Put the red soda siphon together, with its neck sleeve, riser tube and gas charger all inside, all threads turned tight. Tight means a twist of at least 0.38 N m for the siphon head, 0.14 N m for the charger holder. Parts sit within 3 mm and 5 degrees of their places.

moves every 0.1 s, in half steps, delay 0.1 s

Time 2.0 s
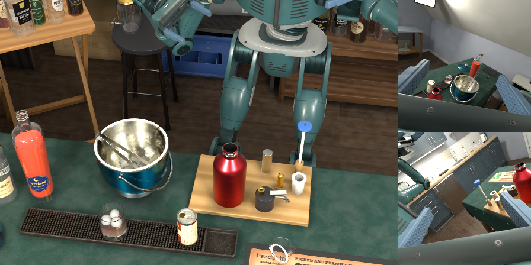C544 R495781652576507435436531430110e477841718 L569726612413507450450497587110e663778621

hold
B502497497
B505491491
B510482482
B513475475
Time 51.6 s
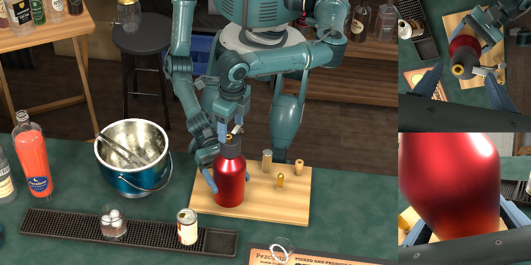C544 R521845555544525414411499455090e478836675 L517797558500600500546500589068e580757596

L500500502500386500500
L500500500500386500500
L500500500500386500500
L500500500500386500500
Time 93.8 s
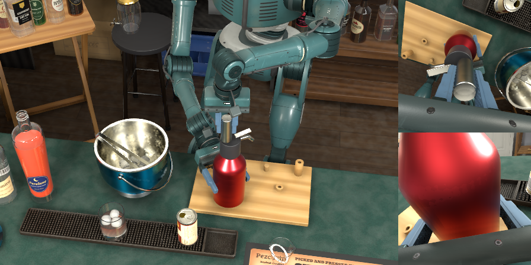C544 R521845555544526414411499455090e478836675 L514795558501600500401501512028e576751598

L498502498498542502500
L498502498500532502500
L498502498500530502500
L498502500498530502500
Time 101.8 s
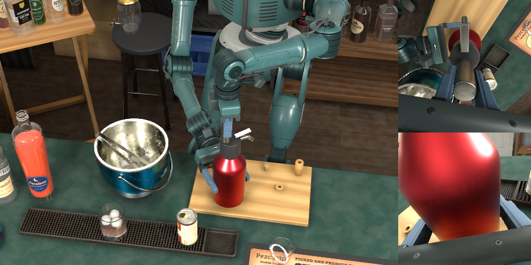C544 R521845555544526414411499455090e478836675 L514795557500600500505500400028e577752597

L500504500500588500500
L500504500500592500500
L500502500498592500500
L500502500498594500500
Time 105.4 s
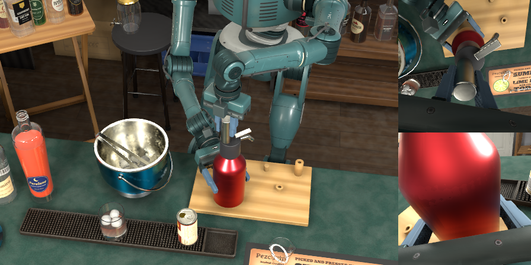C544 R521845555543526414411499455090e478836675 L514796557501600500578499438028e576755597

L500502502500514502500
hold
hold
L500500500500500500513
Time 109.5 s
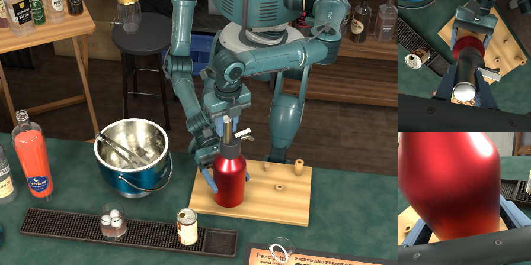C544 R521845555544525414411499455090e478836675 L514796558500600500593499536028e576755597

L498504500498562502500
L498502498498542502500
L498502498498534502500
L498502498498532502500
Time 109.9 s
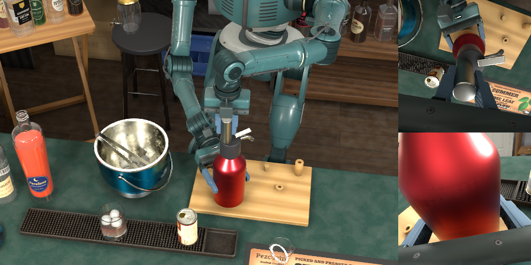C544 R521845555543525414411499455090e478836675 L514796558501600500599499487028e576756597

L498502500498532502500
L498502500498532502500
L498502498498532502500
L498502498500528502500
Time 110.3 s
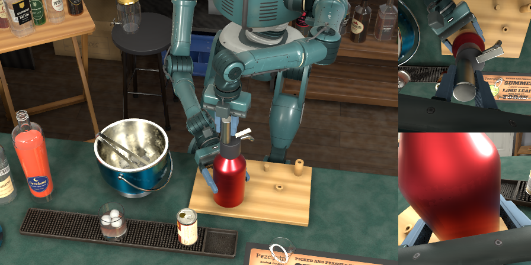C544 R521845555543525414411499455090e478836675 L514796558501600500592499461028e576756597

L498502500498516502500
L498502500498506502500
hold
hold
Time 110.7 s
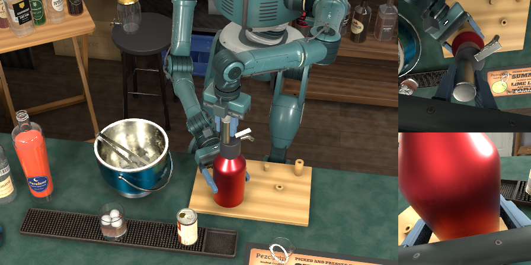C544 R521845555543526413411499455090e479836675 L514796558501600500588499452028e576756597

L500502500500508502500
L500502500500516502500
L498502500498518502500
L498502500500518502500
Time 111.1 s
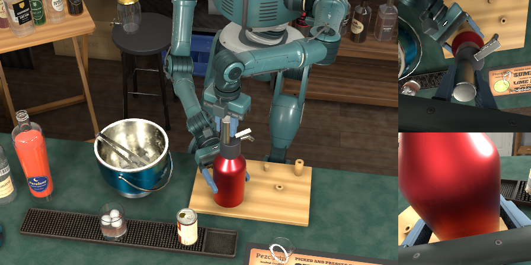C544 R521845555543526413411499455090e479836675 L514796558501600500585499447028e576756597

L500502500500512502500
L498502500
hold
hold
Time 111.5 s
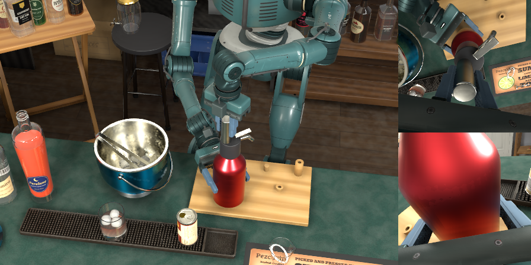C544 R521845555543526413411499455090e479836675 L514796558501600500580499440028e576756597

L500502500500508502500
L500502500500516502500
hold
L498502500500506502500
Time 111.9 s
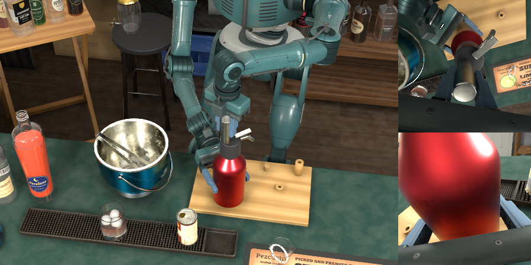C544 R521845555543526413411499455090e479836675 L514796558501600500577500436028e576756597

hold
hold
R500500500500498500520 L498502500500504502522
hold
L500502498
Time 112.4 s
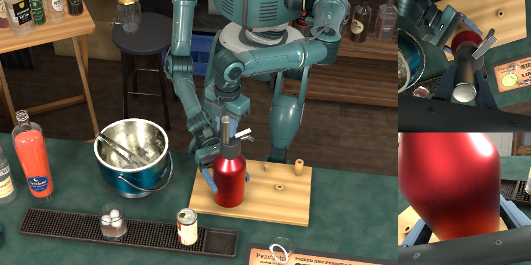C544 R521845555543526413410499456090e479836675 L514796558501600500576500435033e576756597

hold
hold
hold
hold
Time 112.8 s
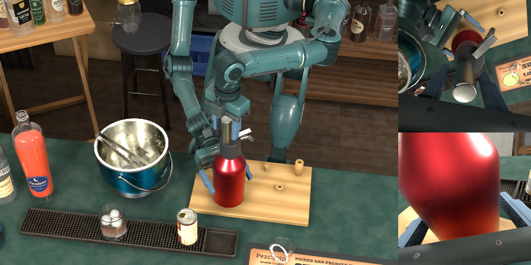C544 R521845555543526414411499455110e478836675 L514796557500600500575500434050e577756597

hold
R500500502 L500490500
R498500506 L500470500
R495500510 L500454502500492498500
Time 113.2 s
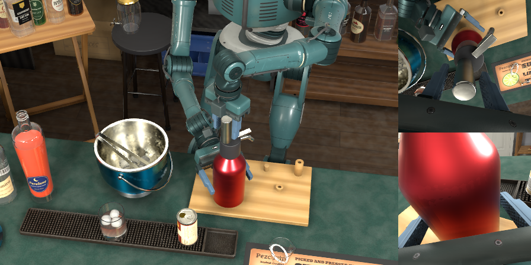C544 R521845555544526414411499455110e478836675 L514795557500600500575500434050e576756597

R493498514 L500446502504478496500
R491498518 L502448504510454495500
R489500523 L504460508514430493500
R489498523 L507474512518416493500
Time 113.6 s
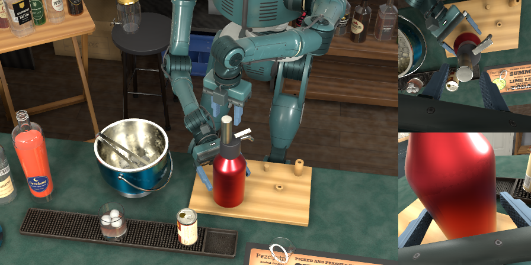C544 R519845559544526414411499455110e477837678 L514784558502600505590501456050e572750599

R489498523 L505482518520412497500
R489498523 L507486520520412499500
R489498525 L507490520520412503500
R487492527 L505496520520412507500
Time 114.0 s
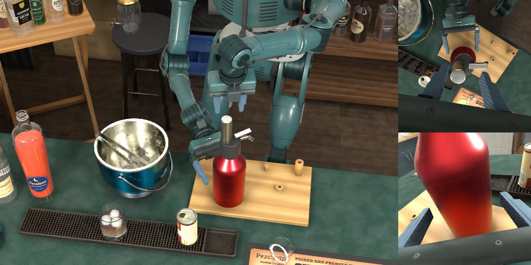C544 R516844564544526414411499455110e475839683 L516780562495598520598500521050e570748600

R485490529 L505498518518410509500
R486486531 L505498516517410511500
R486484531 L505498516515412515500
R485480529 L503500514513412517500
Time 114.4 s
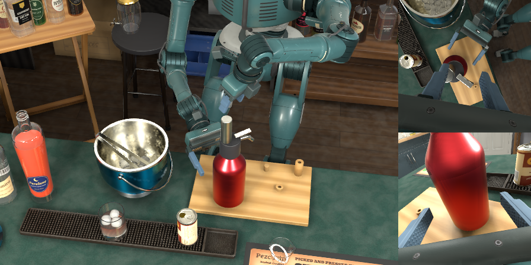C544 R513842571543526414411500455110e473841689 L516779566473594521563501578050e586753596

R487478527 L505500510511410519500
R487480527 L506502508507410520500
R489482523 L508502508503412520500
R489482521 L509502510499412520500
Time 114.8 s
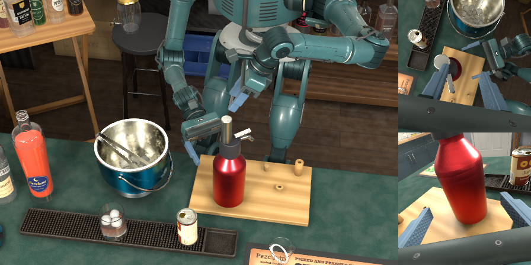C544 R510837577544526414411500455110e471842694 L518779568452587499499501600050e607758596

R491484516 L513500509497414518500
R493488514 L514500509495420516500
R495490512 L514502507495430514500
R497492510 L514502507495448510500
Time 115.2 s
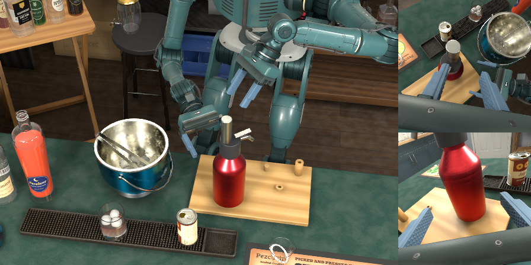C544 R508834581544525414411500455110e469842697 L520779569451580464441501581050e619757599

R496494506 L513502511496466504500e504482504
R498498504 L511502509498482502500e500490502
Le498500500
R500500500
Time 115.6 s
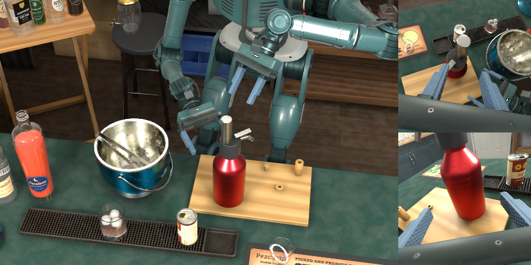C544 R508833582544526414411500455110e469842698 L523779571458576451424500565050e620754600

hold
hold
hold
hold
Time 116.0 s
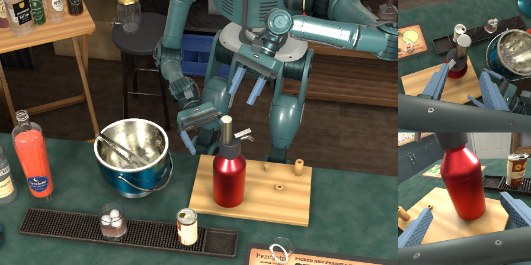C544 R507833582544526414411500455110e469842699 L523780571458576451424500565050e620755600

hold
hold
hold
hold
